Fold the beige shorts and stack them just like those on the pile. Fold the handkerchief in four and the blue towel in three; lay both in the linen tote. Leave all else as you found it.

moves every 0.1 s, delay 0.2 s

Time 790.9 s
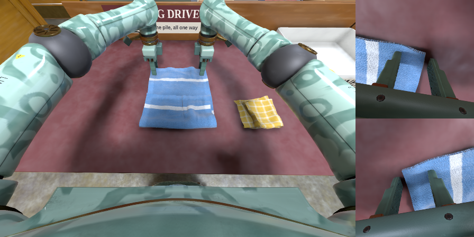C561 R528605371500600494497494400041e561549310 L473604373500600493503507600042e441542312 E500562

R500502500
R500502499500500500493 L500503499500500500493
R500502498 L500503497
R500502497500500500493 L500503496499500501492
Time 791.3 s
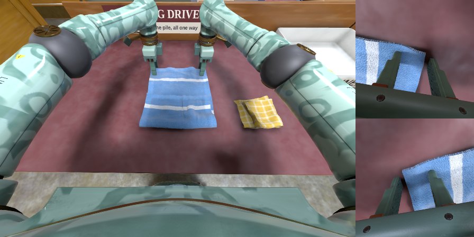C561 R528605371500600493497493400035e561549310 L473604373500600494503506600036e441542312 E500562

R500502496 L500502495
R500503496500500500494 L500503496500500500494
R500502496 L499503495
R500503496500500500493 L499503495500500500493
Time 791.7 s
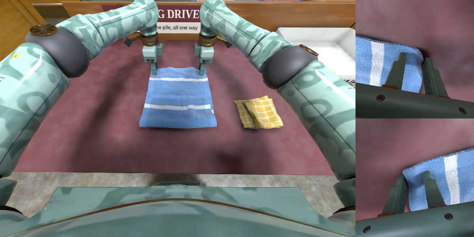C561 R528605369500600493497493400021e563550310 L473604371500600493503507600021e439541312 E500562

R500502495 L499502495
R500503495500500500495 L500503496500500500493
R501503495 L500503495
R500503495 L500503495500500500495
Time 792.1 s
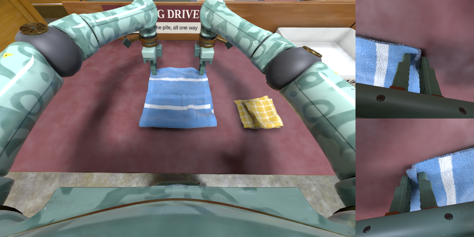C561 R527605368500600493497493400009e565551310 L473604369500600493503507600010e436541312 E500562

R500502496500500500495 L499503496500500500495
R500503497 L499502497
R501503498
hold
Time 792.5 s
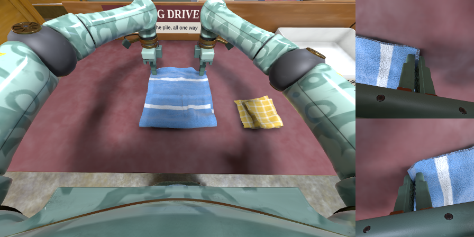C561 R527605366499600494497494400005e567551309 L473604368500600493504507600004e433540312 E500562

L500503499
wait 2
R500496497499500499500 L500498497499500501500
R500489494498500499500 L500493494498500501500
R500485492 L501488492498500500500
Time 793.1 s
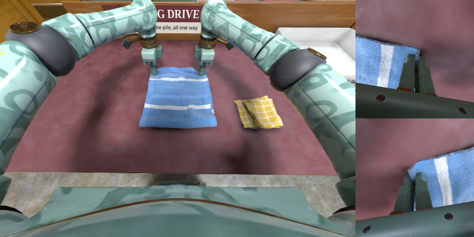C561 R527605366500600493497493400005e567551309 L473604368500600493503507600004e433540312 E500562

R500484490498500500500 L500484490
R500483488 L500484488499500500500
R499484488 L500484488
R500485487499500500500 L500485487498499500500
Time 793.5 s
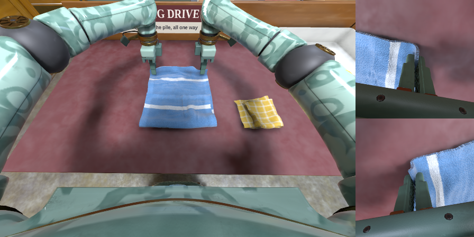C561 R527599363500600491497491400005e571548309 L473599364499600491503509600004e429536311 E500562

R500485485 L500485485
R499486485 L500486485499500500500
R500487485 L500487485
R500489486 L500489486
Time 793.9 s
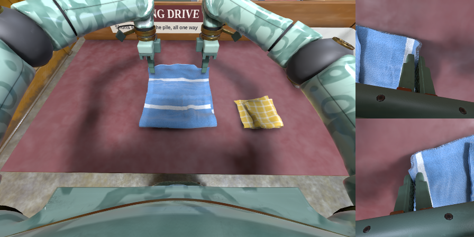C561 R527592357500600490497490401005e576545309 L473592358499599490503510599004e424532310 E500562

R499491488 L500491488
R499495493 L500495493
L500498497
hold
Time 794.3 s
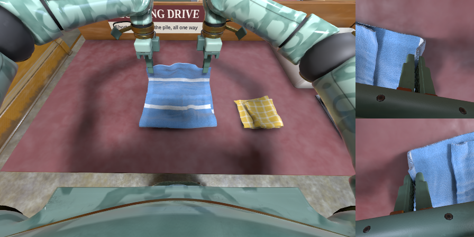C561 R527588352500599490497490401005e579542308 L473588353499599490503510599004e421529309 E500562

hold
hold
R500492495501500500500 L500493494502500500500
R500486490503500501500 L499487490504500499500
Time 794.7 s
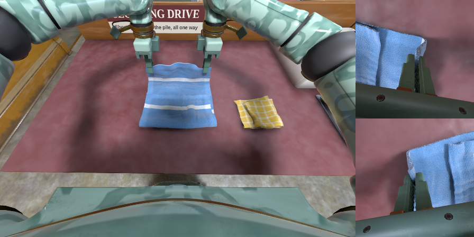C561 R527588352500599490497490401005e579542308 L473588353499599489503511599004e421529309 E500562

R500482485505500501500 L499482486505500499500
R500482484505500500500 L499482484505500500500
R501484485505500499500 L500485485505500500500
R500487487504500500500 L499488488504500500500
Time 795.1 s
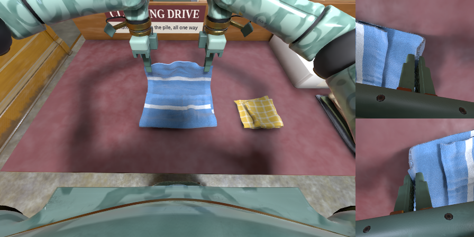C561 R527582347500600496497496400005e585538307 L473582348500600496503504600004e415525307 E500562

R500492493 L499492493
R500497497
hold
hold
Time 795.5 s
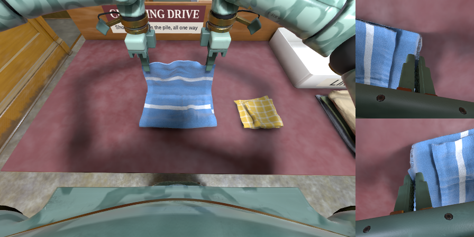C561 R527578343500600499497499400005e587536305 L473578345500600500503500600004e412522305 E500562

hold
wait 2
B496500500
L500499499 B485500500
R500499498501500500500 B470500500
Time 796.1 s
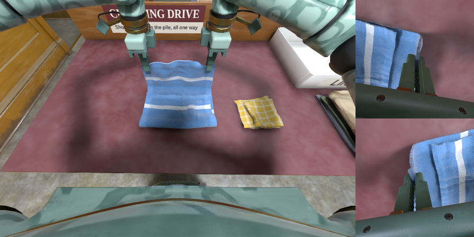C561 R527578343500600499497499400005e587536305 L473579345500600499503501600004e412522305 E500562

B460500500
R500497496 B460500500
L500500499501500500500 B471500500
L500502502 B487500500
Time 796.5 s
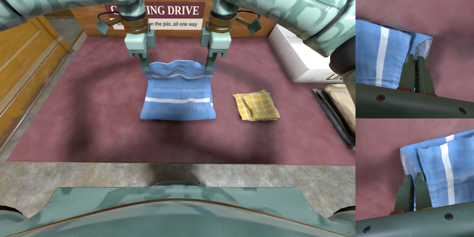C561 R527578343500600500497500400005e587536304 L473578345500600500503500600004e412522304 E500562

hold
hold
hold
hold
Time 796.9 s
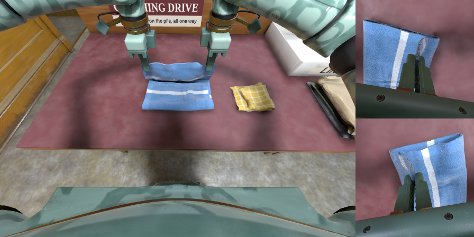C562 R527579343500600500497500400005e587536305 L473579345500600500503500600004e412522305 E500562

hold
hold
hold
hold
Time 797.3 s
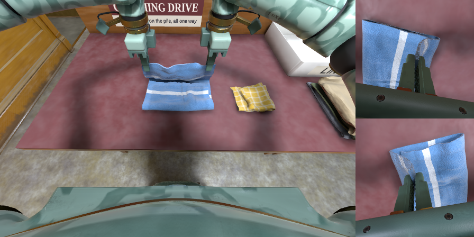C561 R527578343500600500497500400005e587536305 L473578345500600500503500600004e412522305 E500562

hold
hold
hold
R500501495504500500500 L500501495504500500500
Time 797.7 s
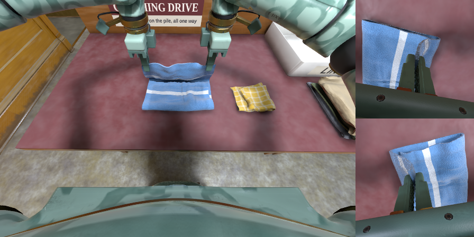C561 R527578343500600500497500400005e587536305 L473578345500600500503500600004e412522305 E500562

R500504490509500499500 L500503490508500500500
R500506486511500499500 L499505487511500499500
R500507485512500500500 L500506486512500499500
R500508485513500500500 L500509485513500500500
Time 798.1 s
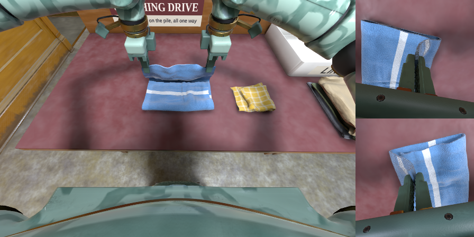C561 R527580341501600508497508400005e591538304 L473579342500600507503493600004e407522304 E500562

R500509484513500499500 L500510484513500500500
R500510484512500499500 L500510484512500499500
R500511484512500500500 L499510485512500499500
R500511485511500500500 L500510486511501500500
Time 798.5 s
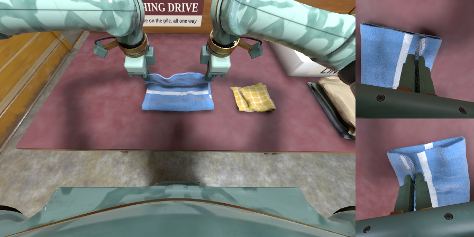C561 R527583334501596526497526404005e596541302 L472583336501597526503474596004e402524301 E500562

R501510487510500500500 L501510487510501500500
R501510489508500499500 L500510489508500500500
R501509491507500499500 L500508491506500500500
R500505494 L500505494504500500500
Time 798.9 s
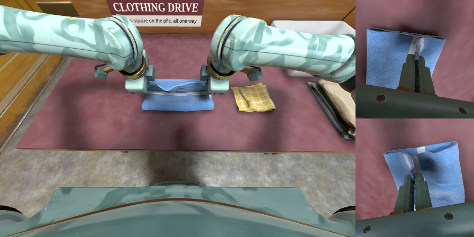C561 R527588328501591541497541409005e598545300 L472588331502591541503459591004e400526301 E500562

hold
hold
hold
hold
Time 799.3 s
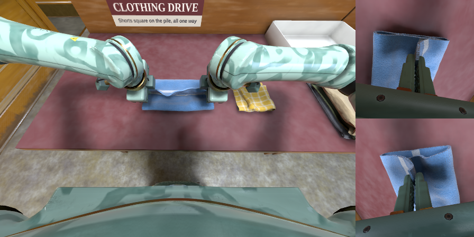C561 R527590326502589545497545411005e598545300 L472590329502589545503455589004e400527301 E500562

hold
R500504496505500501500 L499504495504500500500
R501509492509500501500 L499509492508500500500
R501511489509500500500 L499511490509500499500
R501510490507500500500 L499510491507500499500
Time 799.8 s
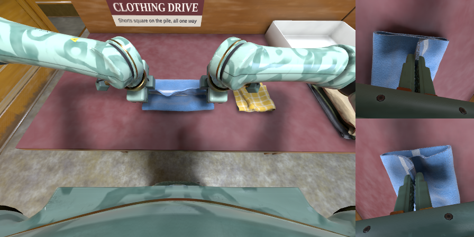C561 R527591325501587549497549413005e599548299 L472591328502587548503452587004e400529301 E500562

R500510492505500500500 L499510492505500500500
R501508495504500500513 L500508495503500500515
R501503499 L500504499
R500498503 L499498503
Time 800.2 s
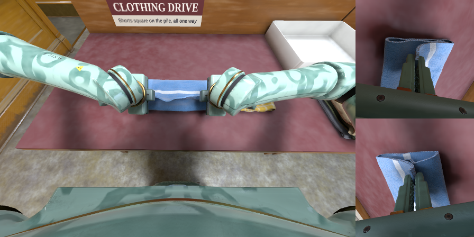C561 R527596322501582557497557418015e599552299 L472596325502582557502443582004e401532302 E500562

R500497503499500500500
R500499500497500500500 L500498500498500501500
R500500497493500500500 L500500497493500501500
R500499494488500500500e500496501 L500500494488500500500
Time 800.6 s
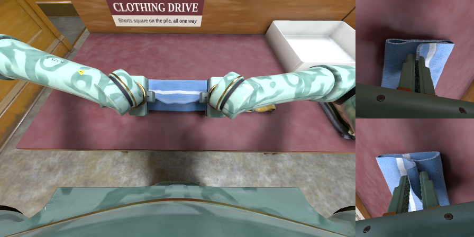C561 R528596322501583556497556417018e599551298 L472596325502583556503444583019e401532302 E500562

R500499490485500500500 L499500490485500500500
R500500487484500500500 L500499487484500501500
R500501485483500501500 L500500485483500501500
R499501483484500501500 L500501484484500500500
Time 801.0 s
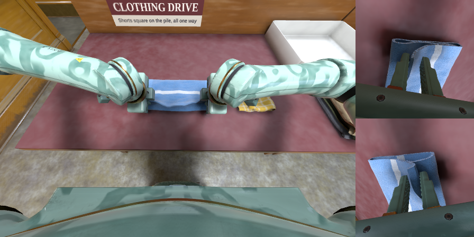C561 R528596319501591541497541409018e599548299 L471596322501591541503459591019e400529301 E500562

R499502483486500500500 L499502483486500500500
R499501483488500500504 L499501483488500500504
R498495486492500500500 L501495486493500500500
R497488491497500500524 L504488491497500500522
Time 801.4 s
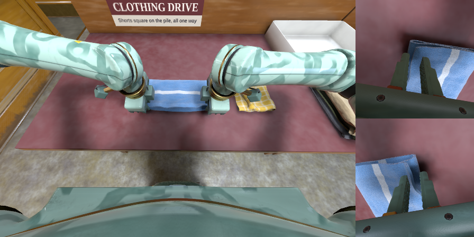C561 R527596313500598521497521402018e599546299 L471596315501598520503480598019e400528301 E500562

R495482500 L507482499
R493479510500500500521 L510479507500500500521
R492481517 L512482514
R491486520 L512486517
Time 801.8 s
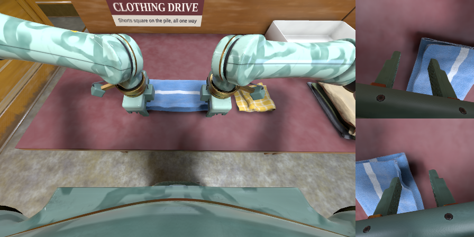C561 R525590312500599516497516401067e597540301 L474590314501599515503485599067e402523301 E500562

R492493518 L510493515
R494499514 L507499512
R497501507 L504501507
hold
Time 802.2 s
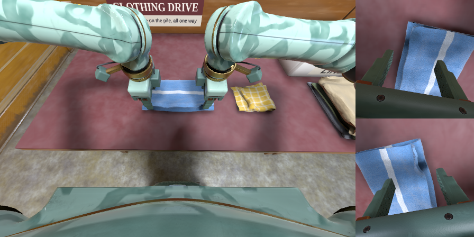C561 R522587319501599515497515401066e593539303 L478586320501599515503485599066e406521303 E500562

hold
hold
hold
hold
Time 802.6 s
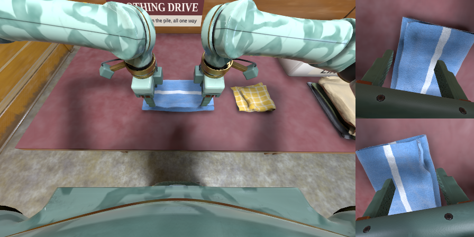C561 R522587320500599516497516401066e593539303 L479587321501599515503485599066e407522303 E500562

R500504500500500500496e500508499 L500504499500499501496
R499509500 L500509499
R499514499 L500513500500500500500
R499516499 L500515500
R499517499 L499516500
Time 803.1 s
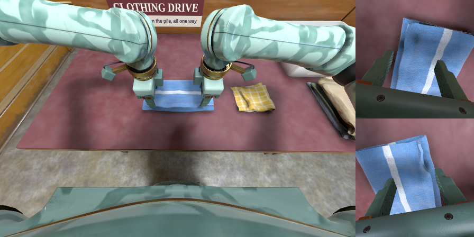C561 R521590320500599516497516401062e593543303 L479590321500599515503485599066e407524304 E500562

R500518500 L500517500501500500500
R500517500 L500517499
R500516500 L500516499
R499514499 L500513499
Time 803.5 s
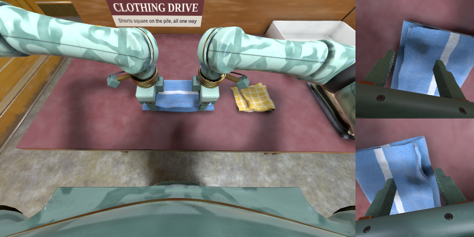C561 R521597320500599516497516401062e593549302 L479597321500599516503484599062e408529305 E500562

R499511499 L500510500
R500506499 L500506500
hold
hold
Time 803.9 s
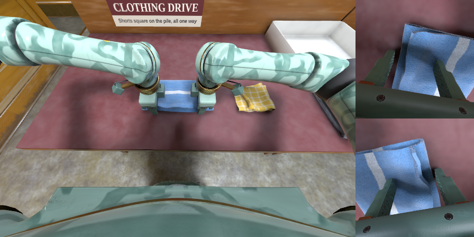C561 R521603320500599516497516401062e593552302 L479603322500599516503484599062e408532305 E500562

hold
R500500500
R500501500 L500501500
R500502500 L500502500
R500502500 L500503500
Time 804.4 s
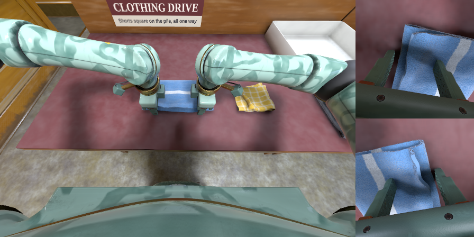C561 R521603320500599516497516401062e593552302 L479603322500599516503484599062e408532305 E500562

R500502500 L500503500
R500502500
hold
L500502500
R500502501501500500492 L500502501501500500492
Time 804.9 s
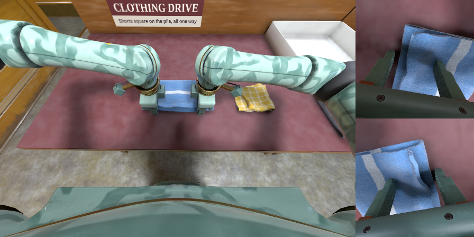C561 R521604320500599516497516401062e593553302 L479603322500599516503484599062e408533306 E500562

R500503503502500500500 L500503502503500500500
R500503504503500500487 L500503504504500500490
R500502505504500500500 L500502505504500500500
R500501506504500500492 L500502506504499500492
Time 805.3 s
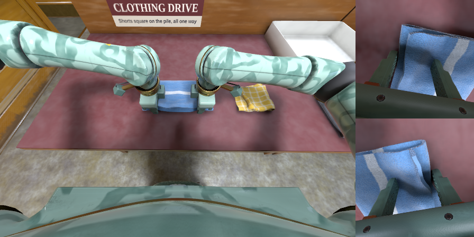C561 R521604321500598518497518402046e593553302 L479603323501598519503481598047e408533306 E500562

R500502507505501500500 L500502508504499500500
R500501506505501500492 L500502506504500500492
R500502506504500500500 L500502507505500500500
R500501506504500500490 L500501505504500500492
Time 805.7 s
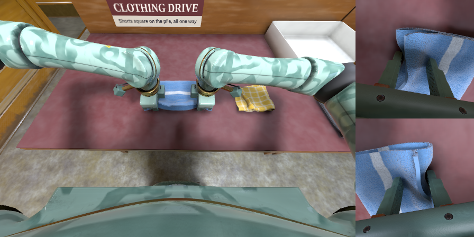C561 R521604323500597523497523403032e593554302 L478603325500597523503477597032e408533306 E500562

R500501506504500500500 L500501507504500500500
R500500505503500500493 L500500505504500500492
R500500504503500500500 L500500505504500500500
R500501504504500500491 L500500504504500500491
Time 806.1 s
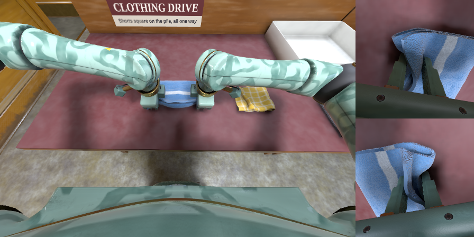C561 R521604325500596529497529404018e593554301 L479603327501596529503471596018e408533306 E500562

R501501504504500500500 L500501504504500500500
R501501503503500500493 L500501502503500500494
R500501501503500500494 L500501501503500500494
R500502500503500499494 L500502501503500500494
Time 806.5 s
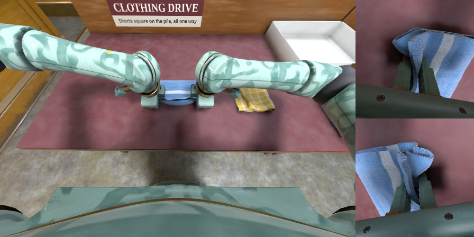C561 R521604327500594533497533406011e593555301 L479603328501594534503466594011e408534306 E500562

R500502500502500499494 L500502501502500500494
R500502501500500500494 L500502501500500500495
hold
hold
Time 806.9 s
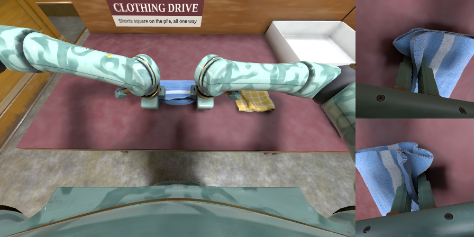C561 R521604327501593536497536407011e593555301 L479603328501593536503464593011e408534306 E500562

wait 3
R501495502501500500500 L500494502501500500500
R501488503503500500500 L500487503502500500500
R500482505503500500500 L500482505503500500500
R500478507503500500500 L500479507503500500500
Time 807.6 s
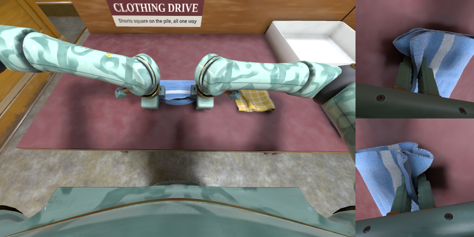C561 R521602327501593537497537407010e593553301 L479601328501593537503463593010e408532305 E500562

R500476510503500500500 L500476510504500500500
R500475512504500500500 L500476512504500500500
R500473514504500500500 L500475514503500500500
R501472515504500499500 L501473516503500500500
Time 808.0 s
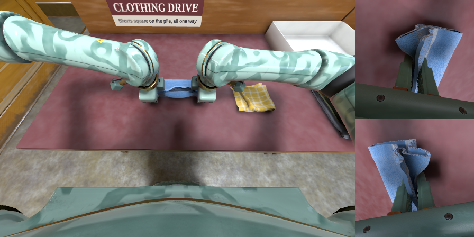C561 R521593331501591540497540409010e593547303 L479593332501591541503459591010e407527304 E500562

R501471516504500499500 L501471517504500500500
R500471517504500500500 L501471517504500500500
R500469518503500500500 L500470518504500500500
R501469518503500500500e497488502 L500470518504500500500
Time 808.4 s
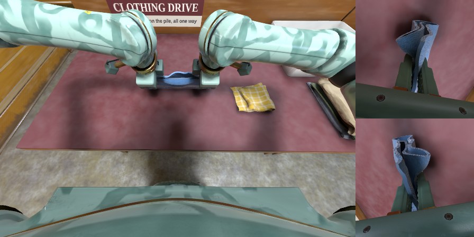C561 R522582337502589545497545411010e592540304 L479581339501589545503455589010e407521303 E500562

R500469517504500500500 L500469518504500500500
R500470516504500500500 L501471517503500500500
R500470515504500500500 L501471516504500500500
R501471514504500500500 L500471514504500500500
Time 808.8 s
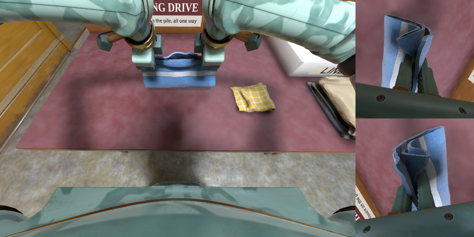C561 R522569345501587549497549413010e590534304 L479568346501587549503451587010e408516302 E500562

R501472512504500500500 L500472512504500500500
R500473510504500500500 L500473511503500500500
R500476508503500500500 L500476508503500500500
R500477506503500500500 L500478506504500500500
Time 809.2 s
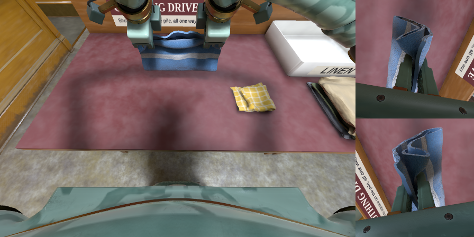C561 R522557351501585553497553415010e589528304 L480557352502585553503447585010e409511301 E500562

R500479504504500500500 L501479504504500500500
R500482502504500500500 L500482502503500500500
R501490500 L500490500502500500500
hold
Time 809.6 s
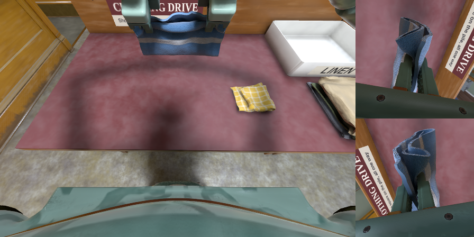C561 R522548354501582557497557418010e588523304 L480548355502583556503444583010e410508300 E500562

hold
hold
hold
hold
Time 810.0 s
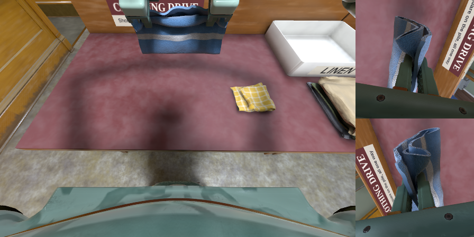C561 R522546354501582557497557418010e588523304 L480546355502582557503443582010e410507300 E500562

hold
hold
hold
hold
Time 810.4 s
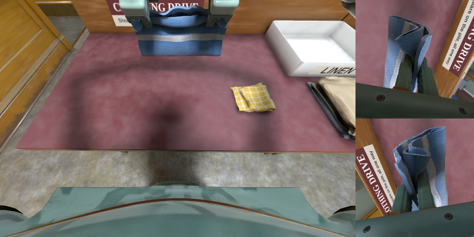C561 R522546354501582557497557418010e588523304 L480546355502582557503443582010e410507300 E500562

hold
hold
hold
hold
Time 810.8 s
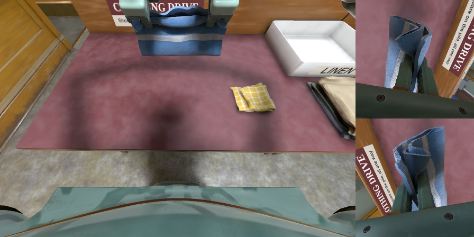C561 R522546354501582557497557418010e588523304 L480546355502582557503443582010e410507300 E500562

hold
hold
B500498500
B501492500
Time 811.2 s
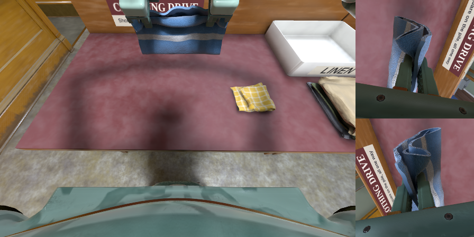C561 R522546354501582557497557418010e588523304 L480546355502582557503443582010e410507300 E500562

B502485500
B502478499
B503472499
B504466499
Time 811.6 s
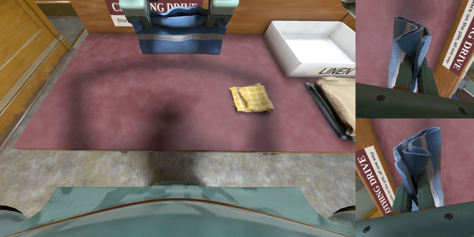C561 R522546354502582557497557418010e590523304 L480546355502582557503443582010e412507300 E500562

B504460500
B505455499
B505449499
B506444499
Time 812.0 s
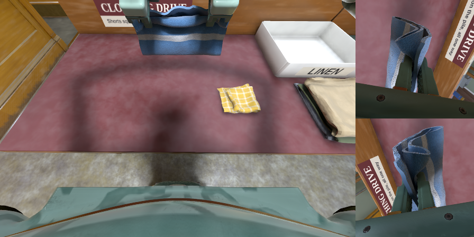C561 R522546354501582557497557418010e591523304 L480546355502582557503443582010e413507300 E500562

B506440499
B507436499
B507433499
B507430498
